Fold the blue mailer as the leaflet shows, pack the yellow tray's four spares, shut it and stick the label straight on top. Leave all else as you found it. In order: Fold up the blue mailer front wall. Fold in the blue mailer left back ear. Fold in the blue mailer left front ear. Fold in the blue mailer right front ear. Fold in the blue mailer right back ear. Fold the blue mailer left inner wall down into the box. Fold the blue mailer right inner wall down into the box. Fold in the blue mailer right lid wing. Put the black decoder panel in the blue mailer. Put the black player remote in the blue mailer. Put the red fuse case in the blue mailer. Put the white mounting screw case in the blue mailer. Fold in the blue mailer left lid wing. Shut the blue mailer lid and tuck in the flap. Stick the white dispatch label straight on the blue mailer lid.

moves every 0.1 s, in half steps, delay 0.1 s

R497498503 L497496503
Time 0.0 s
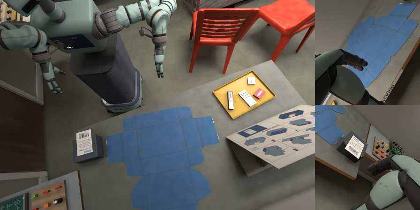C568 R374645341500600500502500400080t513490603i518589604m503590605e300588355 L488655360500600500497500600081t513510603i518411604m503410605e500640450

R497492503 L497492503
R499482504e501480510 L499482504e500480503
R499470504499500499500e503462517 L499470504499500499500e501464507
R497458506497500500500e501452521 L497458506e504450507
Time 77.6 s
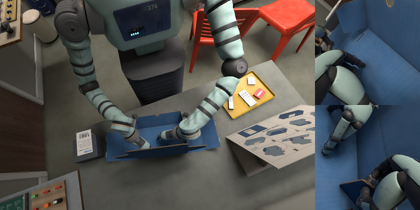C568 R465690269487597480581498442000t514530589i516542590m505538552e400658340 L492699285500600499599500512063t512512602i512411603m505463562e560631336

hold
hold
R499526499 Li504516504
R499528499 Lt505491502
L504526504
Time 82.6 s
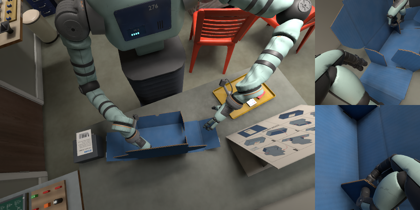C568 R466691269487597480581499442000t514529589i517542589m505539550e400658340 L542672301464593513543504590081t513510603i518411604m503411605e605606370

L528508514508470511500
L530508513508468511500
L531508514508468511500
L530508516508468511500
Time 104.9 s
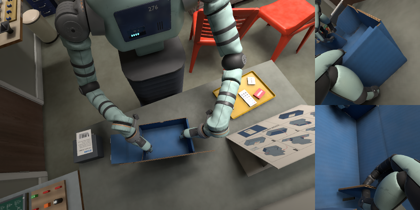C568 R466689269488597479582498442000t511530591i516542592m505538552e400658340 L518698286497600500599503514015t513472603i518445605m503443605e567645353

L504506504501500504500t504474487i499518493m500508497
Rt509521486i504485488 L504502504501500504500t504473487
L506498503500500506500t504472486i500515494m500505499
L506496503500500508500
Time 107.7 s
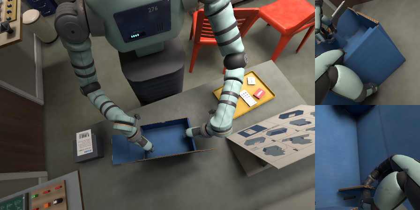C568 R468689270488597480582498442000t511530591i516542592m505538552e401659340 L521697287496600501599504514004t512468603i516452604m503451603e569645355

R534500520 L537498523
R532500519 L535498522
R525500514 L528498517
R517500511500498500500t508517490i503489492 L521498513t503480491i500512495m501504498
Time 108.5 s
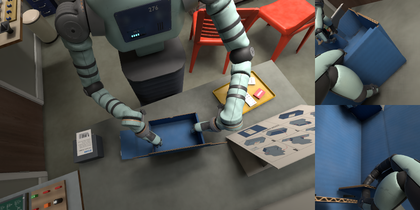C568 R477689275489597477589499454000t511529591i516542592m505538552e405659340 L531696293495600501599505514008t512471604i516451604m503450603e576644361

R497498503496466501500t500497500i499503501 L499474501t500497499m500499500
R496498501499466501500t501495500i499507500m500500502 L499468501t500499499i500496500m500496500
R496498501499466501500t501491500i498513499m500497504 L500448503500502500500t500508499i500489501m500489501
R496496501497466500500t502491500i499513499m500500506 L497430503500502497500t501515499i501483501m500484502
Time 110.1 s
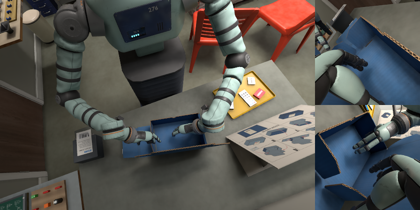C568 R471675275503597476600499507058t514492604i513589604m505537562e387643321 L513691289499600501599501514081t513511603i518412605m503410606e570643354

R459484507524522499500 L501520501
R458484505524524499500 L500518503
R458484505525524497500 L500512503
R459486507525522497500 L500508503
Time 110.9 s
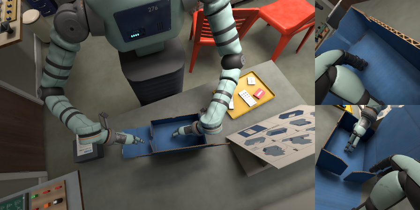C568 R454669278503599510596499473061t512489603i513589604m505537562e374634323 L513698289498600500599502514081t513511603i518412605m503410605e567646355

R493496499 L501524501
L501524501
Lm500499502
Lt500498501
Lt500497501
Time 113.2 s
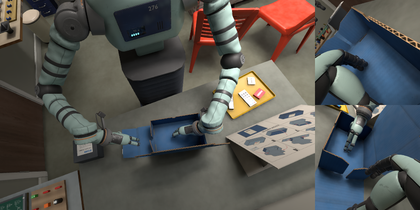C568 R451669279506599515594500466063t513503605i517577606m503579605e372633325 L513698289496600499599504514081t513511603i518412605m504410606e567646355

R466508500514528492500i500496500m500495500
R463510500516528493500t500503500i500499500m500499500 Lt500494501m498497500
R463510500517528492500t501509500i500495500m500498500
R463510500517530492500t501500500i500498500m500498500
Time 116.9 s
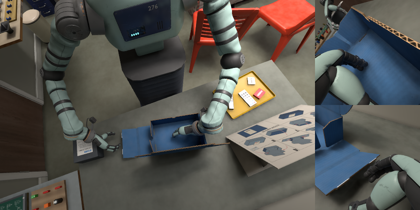C568 R427692282547581534546511412050t513508605i517571605m503571605e364640351 L513698289497600499599504514081t513511602i518412605m503410605e567646355

Lm498501502
hold
hold
hold
Lm498502501
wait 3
R500500497
hold
R501504499
R506518500
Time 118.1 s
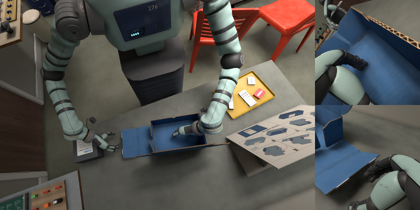C568 R427692282547581534546511412050t513508605i517571605m503571605e364640351 L513698289497600499599503514081t513511602i518412605m503410605e567646355

R513524502 Lm499502503
R527502502
R544484502
R568500506500498500500
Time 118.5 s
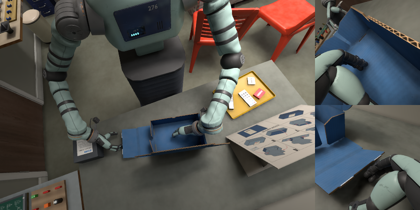C568 R430694283547581534546511412050t513508605i517571605m503571605e366641351 L513698289497600499599503514081t513511602i518412605m504410605e567646355

R582518506497496500500i501500500e543536489
R561508502494488503500
R531488497490480504500
R517470497487474504500
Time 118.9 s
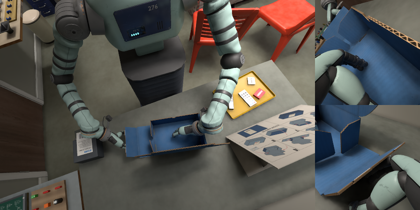C568 R444695284545583534549509414050t513508605i518571605m503571605e372646348 L513698289497600499599504514081t513511602i518412605m504410605e567646355

R520456497484470504500 Lm498502502
R525452497483468506500
R534452497484466507500
R541456499486466506500i502501500
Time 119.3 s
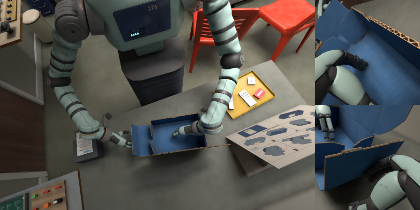C568 R448687284535588532566501425049t513508605i517570605m503571605e371643342 L512698289496600499599504514081t513510602i518412605m504411606e567646355

R541464499486468506500
R534476497489474503500 Lm498501501
R527484496491480503500i501502500
R525488497491484503500
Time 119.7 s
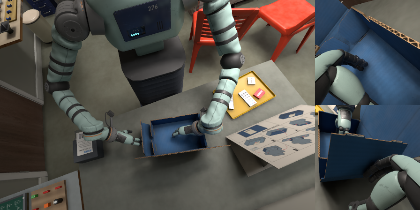C568 R456680284524593529582497442049t513508605i518570605m503571605e374641334 L513698289497600499599503514081t513510602i518412605m504411605e567646355

R524490499491484503500 Lm498501502
R524492499493484501500e520506483
R525494497493482501500
R528494497491484503500i500502500
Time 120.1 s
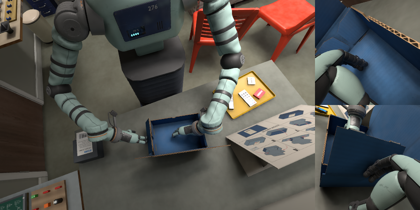C568 R461678284518595526588495453049t513508605i518570605m503571605e377641329 L512698289497600499599503514081t513510602i518412605m503411605e567646355

R525494497491484503500
R523498497491484503500
R523498497491484503500 Lm498500502
R523500497493484504500i500504500 Lt500495501
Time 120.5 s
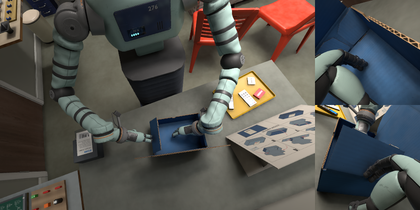C568 R466677284513597521594495465049t513508605i518569605m503571605e381641325 L513698289497600499599503514081t513510602i518412605m503410605e567646355

R524502499493482504500i501507500
R524506499491482503500i501509500
R523510500493484501500i501511501m500505501
R521512499494484503500i501512500
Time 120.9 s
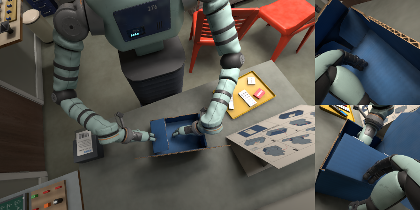C568 R470677283509598516597495478044t513508605i517565605m503566604e385641321 L512698289497600499599503514081t513510602i518412605m503411605e567646355

R521516496493482504500i501510500m501509502
R524526496489476506500i500503500m501511502
R524532496486470506500i500496500m500512502 Lt501495501
R520532495484468507500i499494500m500507501 Lm499500502
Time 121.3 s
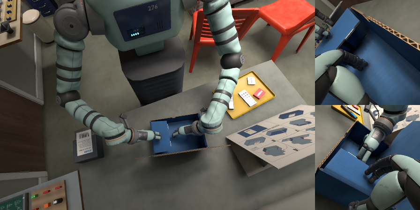C568 R475679283505599509600496493052t513508605i518577605m504570605e390642319 L513698289497600499599503514081t512510602i518412605m503410605e567646355

R514530494486472506500t500502500i499497500m500498501
R511532497493484504500i500495500m500496500
R509530497t500505500i500499500m500493500
R504526499e514516511
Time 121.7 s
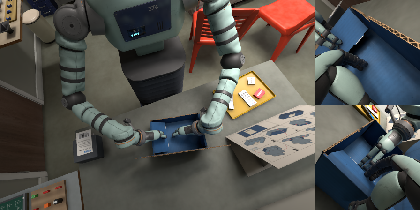C568 R479686282500600500599500513050t513509605i518571605m504573606e396643317 L513698289497600499599503514081t513510602i518412605m503410605e567646355

R500524497t500504500i500502500m500495500
R497520497t500504500m500501500
R493518496t500506499i500495500m500498499
R493514496i500494500
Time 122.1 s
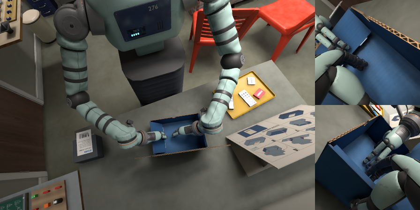C568 R479691282500600500599500513044t513513605i518571605m504568605e398646319 L513698289497600499599503514081t513510602i518412605m503410605e567646355

R496512496t500505499i500493500m500497500
R496510496t500505500i500494500m500496501 Lt501496501
R494508497t500507499m500497500
R492506497501500496500t500509499i500495500m500496500
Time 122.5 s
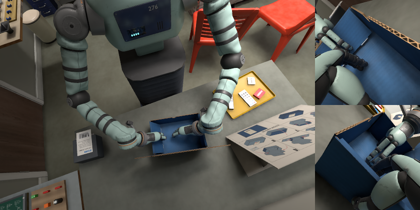C568 R478694282500600500599500513035t513517604i518565605m504566605e398646320 L513698289497600499599503514081t513510602i518412605m503410605e567646355

R490504496500500492500t501509498i500494499m500496499
R490504496500502489500t501509499i500492499m500495500
R490502496503500486500t501508498i500491498m500495499
R490500496503500483500t501508498i499491498m500495499
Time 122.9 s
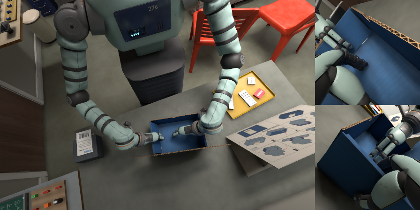C568 R476695282505600500599495513025t513524603i518561605m504562605e396647322 L513698289497600499599503514081t513510602i518412605m504410605e567646355

R490500496503500483500t501509499i499490498m500494499
R490500496502500484500t501508498i499489497m500493498
R490500496502502487500t501508498i500487497m500492498
Rt501509497i500485496m500491497 Lt501496501m498500501
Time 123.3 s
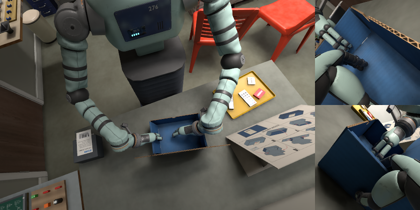C568 R476695282517599502598483513021t513528603i518561605m504562605e394649325 L513698289497600499599503514081t513509603i518412605m504410605e567646355

R493498496500500497500t501509498i500484496m500490497
Rt501509498
Rt501511497i499484495m500490497
Rt501512496i499484495m500490497
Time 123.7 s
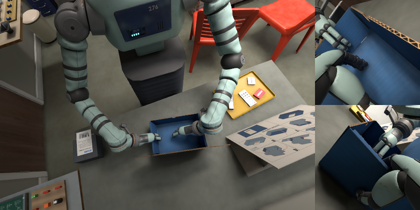C568 R475695282520598502597480513016t513530602i518558605m504559605e394649326 L513698289497600499599503514081t513509603i518412605m504410605e567646355

Rt501513496i499484495
Rt502514495i499484495m500491497
Rt502515494i499484495m500492497
Rt502516493i499485494m500492497
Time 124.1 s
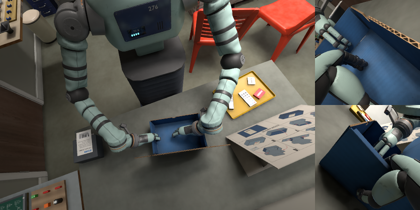C568 R474695282520598502597480512008t513532602i518553604m504553604e393649326 L513698289497600499599503514081t513510603i518412605m503410605e567646355

Rt502517493i499487495
R501498499501500499500t502518492i499486494m500494498
Rt502520491i499485494m500493498
R500504497t503521490i499484493
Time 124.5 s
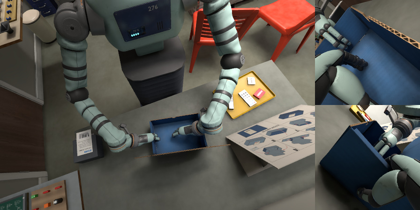C568 R474695282520598502597480512004t513533602i518550604m504550603e393649326 L512698289497600499599503514081t513510603i518412605m503411605e567646355

R500514497t503523489i499483492m500492497 Lm498499502
R500522497
R501528499501500504500
R500530500500498508500t502524488i493486494
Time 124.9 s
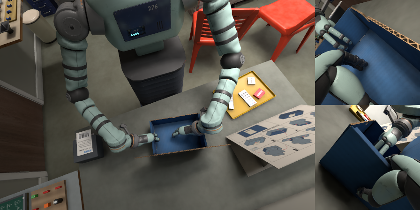C568 R475695281521598502597479512003t514533602i524548604m503550604e394649326 L513698289497600499599503514081t512510603i518412605m503410605e567646355

R500530500500498511500 Lm499499502
R503528500501500516500
R504528499500500520500i498483492 Lm500499502
R504530496498500516500 Lt503496501
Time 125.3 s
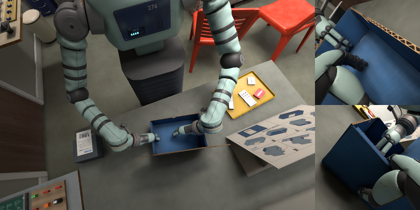C568 R474696282514599501598486512003t513535602i517550604m503550604e394648325 L512698289497600498599503514081t512510603i518412605m502411606e567646355

R503528494501500507500 Lm501499501
Lt504496501
hold
Lm501499501
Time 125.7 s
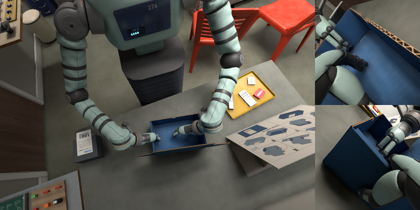C568 R474696282508600500599492513003t512534602i514549603m503550603e395648323 L512698289497600498599503514081t512510603i518412605m502411605e566646355

Lt504496501
Lm502498501
R501526496t503518492i502487495m501495498 Lt505496501
R501512496t501506498i501496499m500498500 L503526500
R500498494t500499500i500501500m500501500 L504528499
R500488494t500499500i499501500m500501500 L507530499
R501482496503500500500t500499500i499501500m500502500 L507530501m500499501
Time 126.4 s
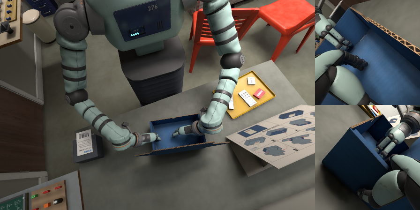C568 R474695282508600501599492513005t512532602i515550604m503551604e394647323 L513698289497600499599503514081t514509603i518412605m505410605e567646355

R500474497t500499500i499502500m500502500 L507530504
R500464497t500493500i500506500m500506500
R500444497t500490501i501510501m500507501 Lt501497501m498501502
R499426496501500499500t500493502i503506501m500504501
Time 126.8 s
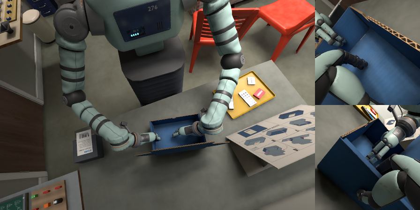C568 R474690282508600502599492513012t512529602i514553604m503554604e393645321 L513698289498600499599502514081t515508603i518412605m505408605e567646354

R490414487503502494500t500490502i503509501m501507501 Lm497502502
R479410479504504490500t501487501i502511501m501511501e472468486 Lt501498501
R468412470507506482500t501487500i501511500m500512500 Lm497503502
R459416461509506477500i501506500m500508500 Lt500498501
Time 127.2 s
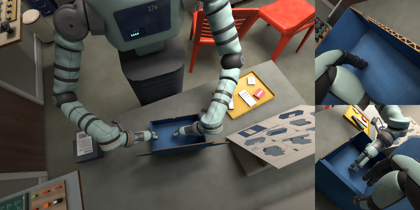C568 R472671279512599502599488511034t512517605i517565605m503563605e387638316 L513698289498600499599502514081t514508603i518412605m505408605e567646354

R454420456509506475500t500495500 Lt500497500m497503502
R452422451510508473500 Lt500498500m497503502
R458430449510508473500 Lm497504502
R471444445509508475500
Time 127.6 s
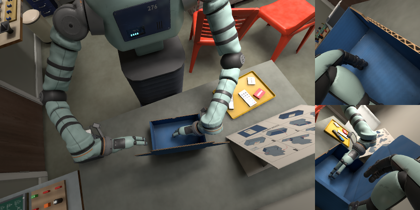C568 R462653271530595508595469504050t513508604i518571605m503571605e380632316 L513698289498600499599502514081t514508603i518412605m504409605e567646355

R493470436509508475500 Lt500497501
R515494432507508476500
R530518442504508482500 Lm497505502
R541536457504506487500
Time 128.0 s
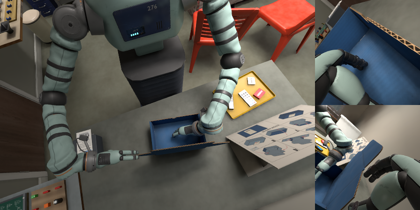C568 R460645259549587511587451497051t513507604i518571605m503571605e384631313 L513698289498600499599502514081t513509603i518412605m504409605e567646355

R544542476
R540542492
R530532499500502500500
R521520499 Lt500497500m497505502
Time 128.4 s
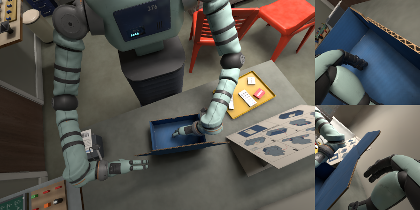C568 R469653253554583512584446494051t513507604i518571605m503571605e393635310 L513698289498600499599502514081t514509603i518412605m504409605e567646355

R511512497
Lt499497500
Lm497506503
Lm497507503
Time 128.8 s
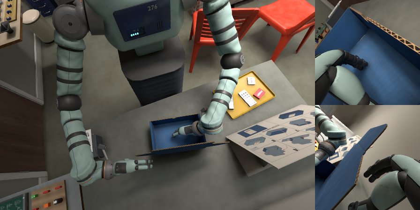C568 R471655254554583511584446493051t513507604i518571605m503571605e395637311 L513698289498600499599502514081t513508603i518412605m504409605e567646355

hold
hold
Lm497508503
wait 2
Lm497509503
hold
R503500497
R503500511499498499500
R498498527497500497500t500499500i500502500m500502500 Lm497510503
R500498525506506503500
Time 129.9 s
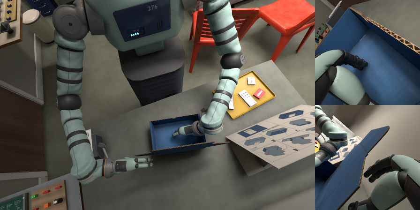C568 R471655256555583511584445494051t513507604i518571605m503571605e394637312 L513698289497600499599503514081t513508603i518412605m504409605e567646355

R506502517515514510500t500498500
R507502513521518513500t500497500i500502500m500502500
R507502513524518513500i500502500 Lt499496501
R507504513524520510500t501496500i500503500m500504500 Lm497511503
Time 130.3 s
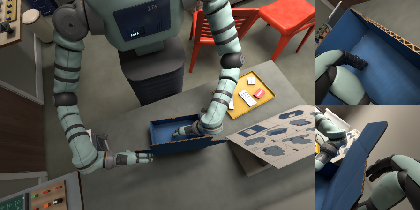C568 R471655261550585515586453479056t512504604i518573605m503573605e389638315 L513698289497600499599503514081t513509602i518412605m503409605e567646355

R508504511523520506500t502497500m500503500
R510504513523522503500t503496500i500504500m500504500
R511506514524522502500 Lt498496500m497511502
R513506513524522502500t504497500i500503500m500503500
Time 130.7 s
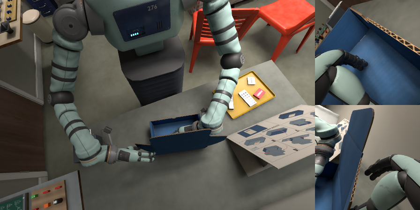C568 R473656264549584521583463458065t510500604i518577605m503577605e385637317 L513698289497600499599503514081t513509603i518412605m503410605e567646355

R514506511523524500500t505497500
R514506511524524496500 Lt498496501
R515508510524524493500t504502501i500499500m500499501e497516520
R517508509524526493500t503506501i500498500m500498500
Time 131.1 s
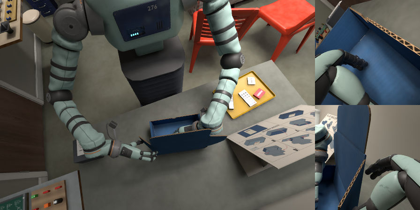C568 R475658268555579527573471438069t511497604i518579605m503579605e383637319 L513698289497600499599503514081t513509602i518412605m503410605e567646355

R520508506526526492500t502512501i500495500m500496500 L508530500m497511503
R521508502526524492500t502517501i500491501m500495500
R521508502524524490500t502518500i500490501m500494500
R520508497523524489500t501517499i500490500m500494500
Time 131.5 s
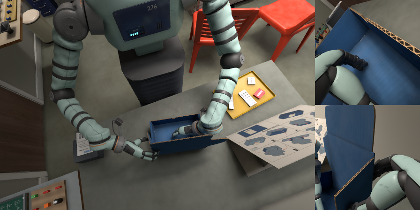C568 R479659270565570530558480421054t512507605i518573606m503575605e383640322 L513698289498600499599503514081t513510602i518412605m503410605e567646355

R521508496520524489500t501515498i500491499m500495499
R521506493518522487500t502516497i500488498m500492499 Lm498511504
R520506492518518487500t502516497i500488498m500491499
R520508492517516489500t501510498i500492499m500494500
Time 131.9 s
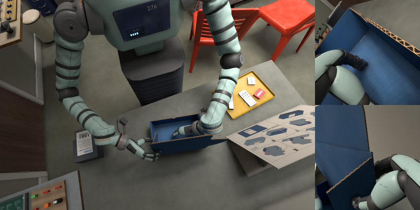C568 R482659269576559527541488410034t512519604i518564605m503567604e385644326 L513698289497600499599503514081t513510602i518412605m503410605e567646355

R518506490517514489500t501510498i500492499m500493500
R516506490514514489500t500507499i500495500m500496500
R516506490511516492500t501508499i500495500m500495500
R514504492507516493500t501511497i500493499m500496499
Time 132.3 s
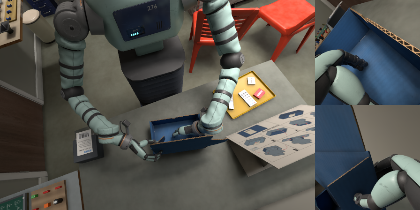C568 R485660268584549524530496405022t513524604i518558604m503559604e388648329 L513698289497600499599503514081t513509603i518412605m503410606e567646355

R513502490504516493500
R511504489504516493500t500508497i500494498 Lm498512502
R511504489504514493500t501510497i500492498m500495499
R509502489504512496500
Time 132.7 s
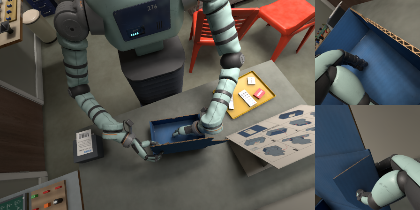C568 R487660266589542515518498402011t513531602i517552603m503556603e392653334 L513698289497600499599503514081t513509603i518412605m503410605e567646355

R509502489504510496500m500495500
R507502487503504494500t500507498i500495499
R507502487504500496500t500508498m500497500
R507502490503500497500t500509497i500494499
